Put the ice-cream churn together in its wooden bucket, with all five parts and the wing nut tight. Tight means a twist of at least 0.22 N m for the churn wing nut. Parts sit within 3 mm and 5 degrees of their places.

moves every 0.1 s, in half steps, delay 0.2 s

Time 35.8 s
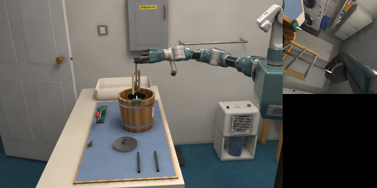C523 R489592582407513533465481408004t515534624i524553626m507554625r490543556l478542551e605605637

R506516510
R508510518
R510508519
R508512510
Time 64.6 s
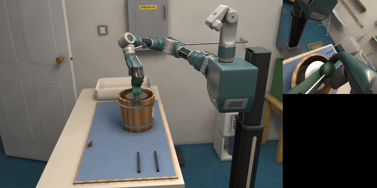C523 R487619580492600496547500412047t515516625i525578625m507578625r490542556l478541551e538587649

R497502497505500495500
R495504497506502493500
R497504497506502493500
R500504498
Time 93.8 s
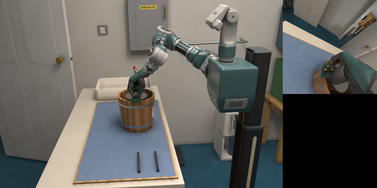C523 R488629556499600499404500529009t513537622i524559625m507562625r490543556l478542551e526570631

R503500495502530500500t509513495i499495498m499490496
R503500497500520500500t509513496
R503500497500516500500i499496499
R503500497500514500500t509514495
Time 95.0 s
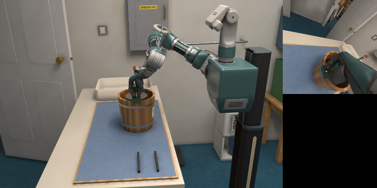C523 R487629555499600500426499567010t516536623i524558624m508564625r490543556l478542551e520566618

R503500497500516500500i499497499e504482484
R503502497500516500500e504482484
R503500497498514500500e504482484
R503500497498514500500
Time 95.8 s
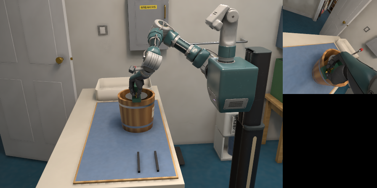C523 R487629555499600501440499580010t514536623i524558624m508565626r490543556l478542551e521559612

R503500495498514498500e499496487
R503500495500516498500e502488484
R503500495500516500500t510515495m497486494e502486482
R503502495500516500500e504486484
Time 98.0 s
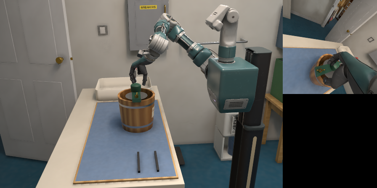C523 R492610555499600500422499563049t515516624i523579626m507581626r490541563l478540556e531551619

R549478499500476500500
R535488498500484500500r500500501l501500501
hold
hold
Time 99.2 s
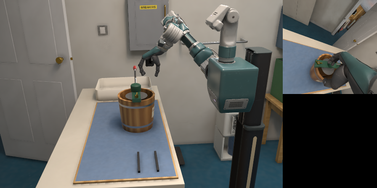C523 R504602556499600500409499541052t514514624i524580626m506581625r490541566l479539560e539550627

hold
hold
hold
hold
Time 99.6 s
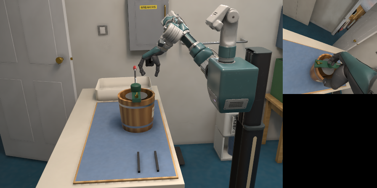C523 R504602556499600500409499541052t514514624i524580626m506581625r490541566l479539560e539550627

done
